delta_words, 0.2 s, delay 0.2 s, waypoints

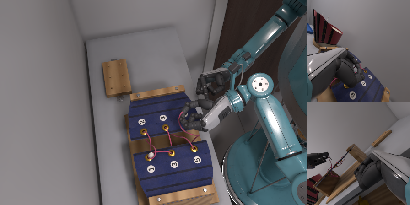R 153 862 540, -21 0 -98, -98 -1 21, 0, tips 21 44 80, 18 47 124, 6 44 74. L 49 732 406, -90 34 26, 28 0 96, 0, tips 18 -39 106, 19 -49 107, 7 -45 63. Base. Camera 1674, -2 85 52, 100 3 0

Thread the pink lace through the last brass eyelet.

R right 0t501501501i500501500m500500500 L right 8 down 6 away 2 ccw 8t502483489i504515488m500500500 B501500500
